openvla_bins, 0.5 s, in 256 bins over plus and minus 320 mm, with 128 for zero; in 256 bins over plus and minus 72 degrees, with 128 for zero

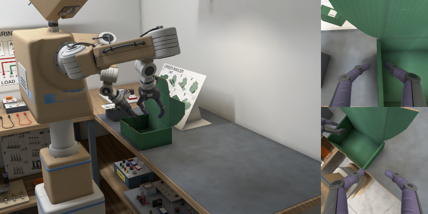R -33 28 1485, 10 76 64, 91 20 -37, 48, tips 0 -33 146, 0 32 146. L -125 58 1790, 54 64 54, 50 27 -82, 33, tips 0 32 145, 0 -18 145. Base. Camera 659, -2 -95 -30

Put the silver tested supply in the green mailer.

128 128 128 128 128 128 99 128 128 128 128 128 128 118 105 124 113 151 164 58 128 124 128 128 128 128 128 128 128
